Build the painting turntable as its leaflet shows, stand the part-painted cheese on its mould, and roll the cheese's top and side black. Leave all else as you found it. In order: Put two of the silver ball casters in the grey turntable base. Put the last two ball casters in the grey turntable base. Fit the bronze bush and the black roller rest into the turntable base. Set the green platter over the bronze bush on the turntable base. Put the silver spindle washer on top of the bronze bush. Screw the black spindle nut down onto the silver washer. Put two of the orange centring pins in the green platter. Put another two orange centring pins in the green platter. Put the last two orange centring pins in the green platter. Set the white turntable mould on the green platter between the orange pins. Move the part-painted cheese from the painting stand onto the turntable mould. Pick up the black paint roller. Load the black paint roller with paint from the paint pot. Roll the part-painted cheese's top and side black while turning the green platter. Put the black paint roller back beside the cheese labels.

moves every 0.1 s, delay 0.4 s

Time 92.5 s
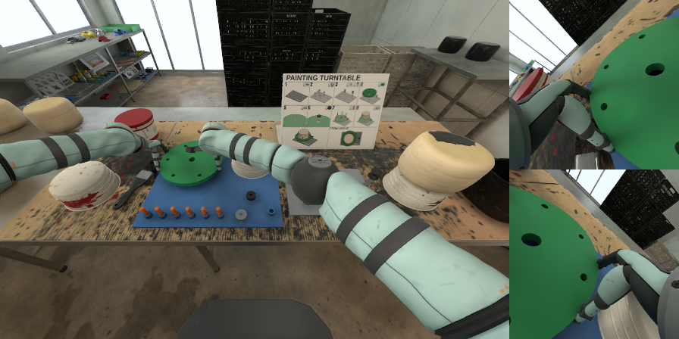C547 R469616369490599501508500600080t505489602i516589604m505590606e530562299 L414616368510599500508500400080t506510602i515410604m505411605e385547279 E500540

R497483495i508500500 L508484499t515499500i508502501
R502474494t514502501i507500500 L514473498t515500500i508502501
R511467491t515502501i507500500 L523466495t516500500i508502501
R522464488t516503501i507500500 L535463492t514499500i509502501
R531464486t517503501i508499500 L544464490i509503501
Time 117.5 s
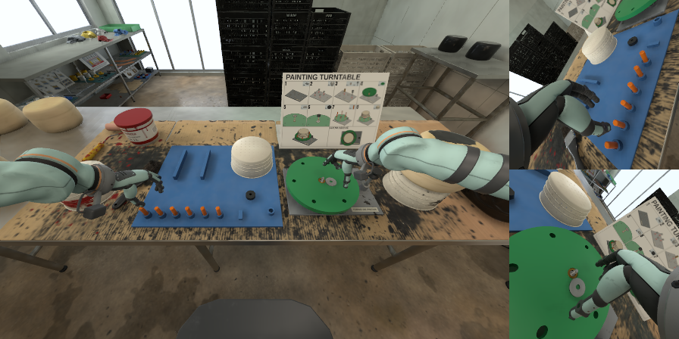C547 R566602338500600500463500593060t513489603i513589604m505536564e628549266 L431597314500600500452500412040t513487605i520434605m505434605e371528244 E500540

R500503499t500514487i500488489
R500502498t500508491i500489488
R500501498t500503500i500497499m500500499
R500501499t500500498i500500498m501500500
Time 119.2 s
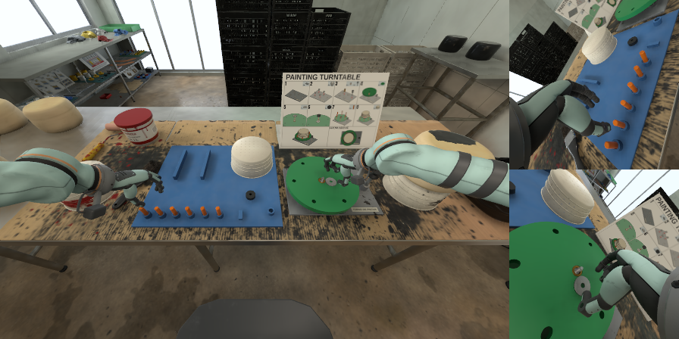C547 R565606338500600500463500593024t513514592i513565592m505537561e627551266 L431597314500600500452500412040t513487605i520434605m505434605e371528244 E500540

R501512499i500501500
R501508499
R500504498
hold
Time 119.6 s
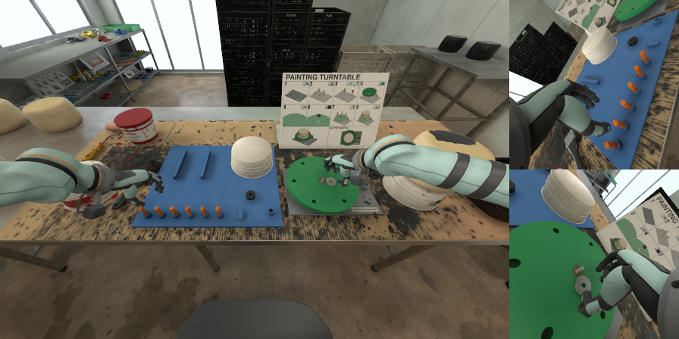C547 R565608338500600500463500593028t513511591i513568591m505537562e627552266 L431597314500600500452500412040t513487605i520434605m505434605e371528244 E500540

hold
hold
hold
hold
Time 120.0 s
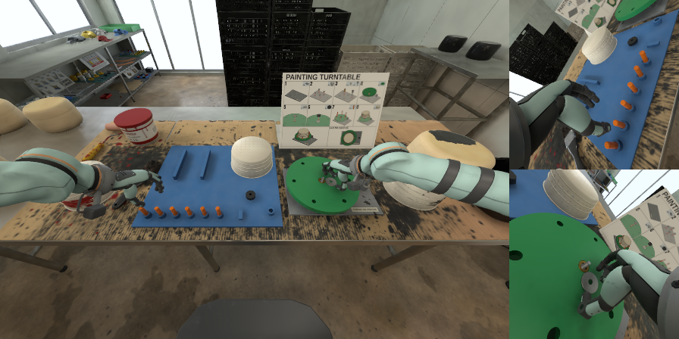C547 R565612338500600500463500593030t513510591i513569591m505537563e627555266 L431597314500600500452500412040t513487605i520434605m505434605e371528244 E500540

R500500499
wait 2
Rt500501500
Rt500505500i500495500
hold
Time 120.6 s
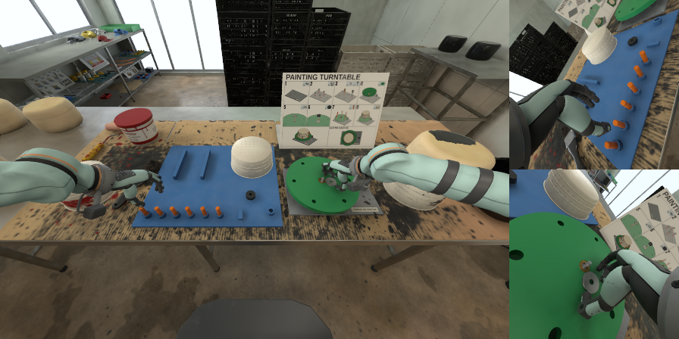C547 R565613338500600500463500593030t513510591i513569591m505537563e627555266 L431597314500600500452500412040t513487605i520434605m505434605e371528244 E500540

Rt501505500i501495500
Ri501495500
Rt501502500i501495500
Rt500502500i500495500
Ri500495500
Rt499500500i500499500
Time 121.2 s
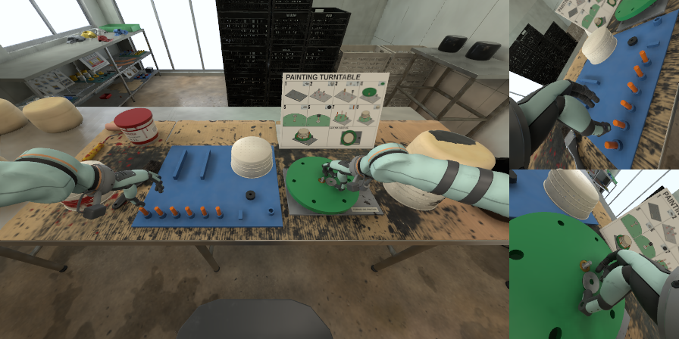C547 R565613338500600500463500593023t513514591i513564591m505537563e627555266 L431597314500600500452500412040t513487605i520434605m505434605e371528244 E500540

Rt500501499i500498499m500500499
R500500499t500503499i500497499m500500497
hold
R500500499t501504499i501495499m500500497
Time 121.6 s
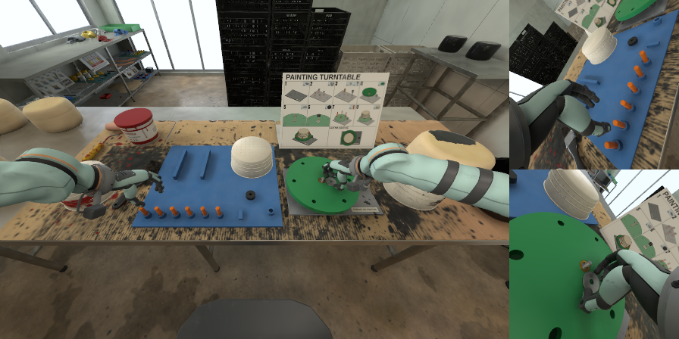C547 R565613338500600500463500593019t514516591i514559591m505537563e627555266 L431597314500600500452500412040t513487605i520434605m505434605e371528244 E500540

Rm500500497
hold
Rm500500497
hold
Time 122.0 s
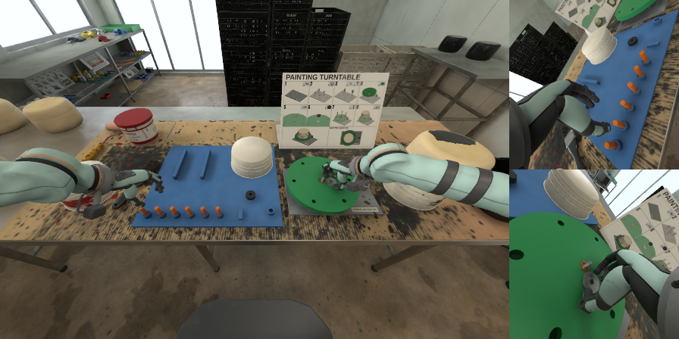C547 R565613338500600500463500593019t513516591i514559591m505537560e627555266 L431597314500600500452500412040t513487605i520434605m505434605e371528244 E500540

hold
Rm500500498
R501499499
hold
R500500499
R500500499
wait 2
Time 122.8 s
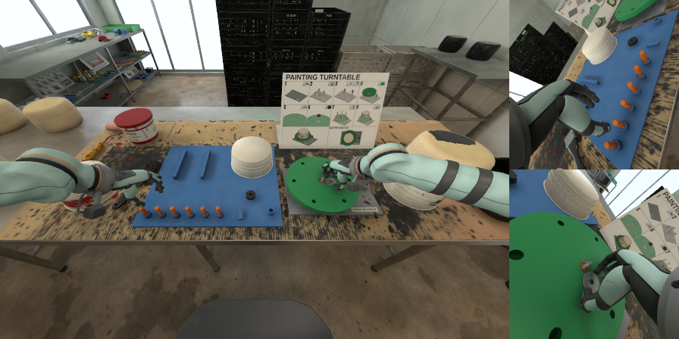C547 R566613338500600500463500593019t514517591i514559592m505537555e627555266 L431597314500600500452500412040t513487605i520434605m505434605e371528244 E500540

R500496499
R500492499
R500490499
R500489499
R500489499
R500489499
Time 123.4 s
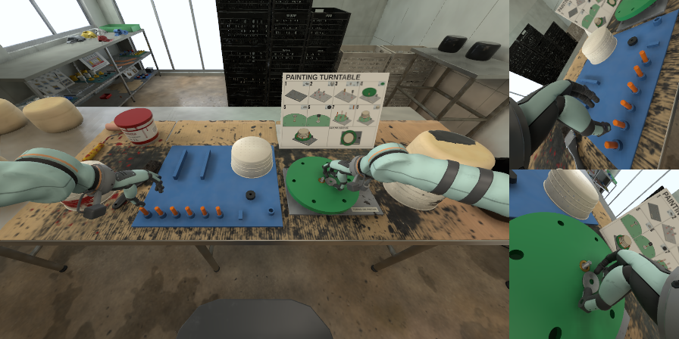C547 R566612338500600500463500593019t514517591i514560592m505537554e627555266 L431597314500600500452500412040t513487605i520434605m505434605e371528244 E500540

R500489499
R500490499
hold
R500497499
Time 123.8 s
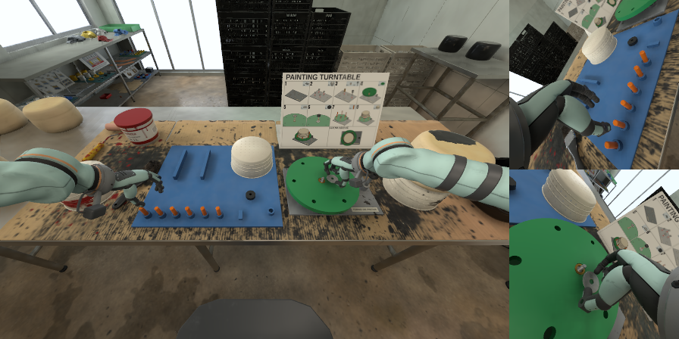C547 R565608338500600500463500593019t514517591i514560592m505537554e627553266 L431597314500600500452500412040t513487605i520434605m505434605e371528244 E500540

hold
hold
R494499500
R488499502
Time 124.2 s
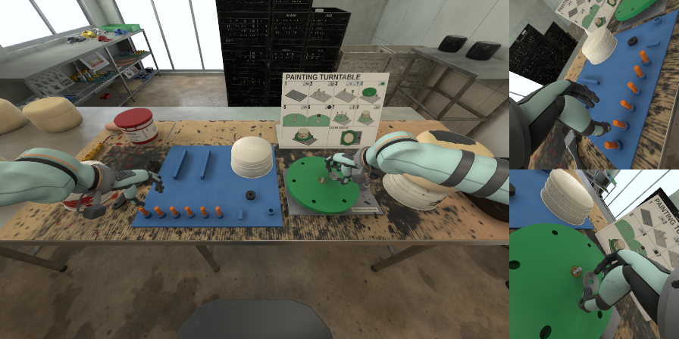C547 R565605338500600500463500593019t514517591i514560592m505537554e627551266 L431597314500600500452500412040t513487605i520434605m505434605e371528244 E500540

R485498503
R486499502
R490502501
R495503500
R499502499501500500500
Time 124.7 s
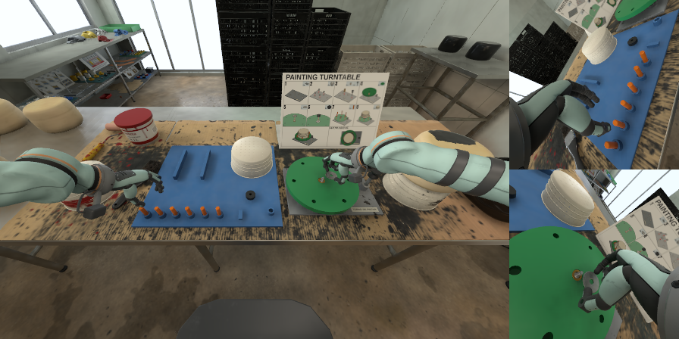C547 R562605339500600500463500593019t514517591i514560592m505537554e626552269 L431597314500600500452500412040t513487605i520434605m505434605e371528244 E500540

hold
hold
hold
R500500499
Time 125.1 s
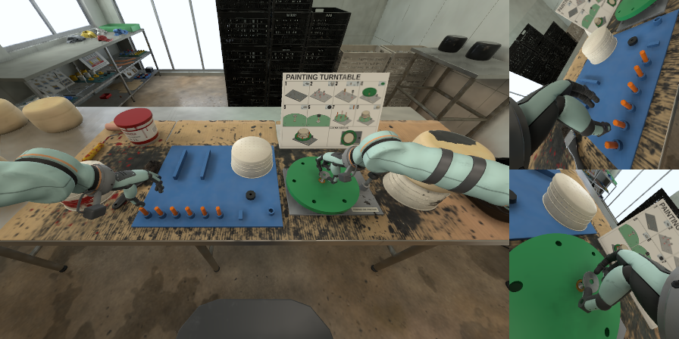C547 R558606340500600500463500593019t514517591i514560592m505537554e624554271 L431597314500600500452500412040t513487605i520434605m505434605e371528244 E500540

R500501499
R500503499
R500503499
R500503499
R500503499
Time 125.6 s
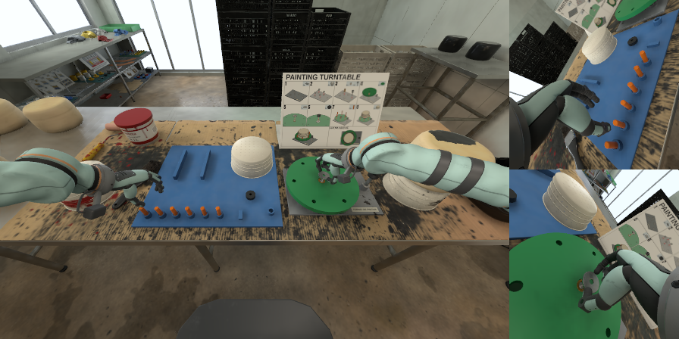C547 R558607340500600500463500593019t514517591i514560592m505537554e624555271 L431597314500600500452500412040t513487605i520434605m505434605e371528244 E500540

R500503499
R500504499t500504499i501494498m500501500
R500505499
R501504499
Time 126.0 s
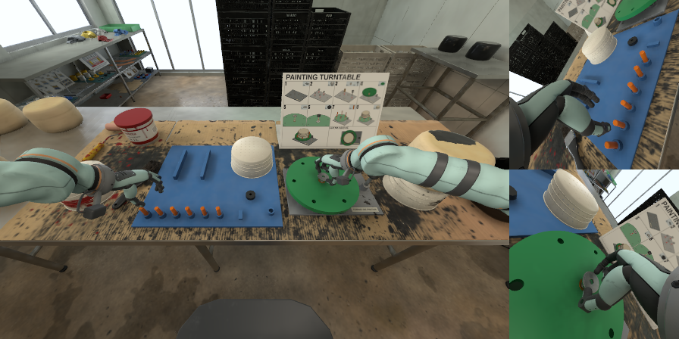C547 R558608340500600500463500593019t514517591i514560592m505537554e624555271 L431597314500600500452500412040t513487605i520434605m505434605e371528244 E500540

R501502499t500503499i500496499
hold
Rt500503501i500497502m500499508
Rt500503501i500497502
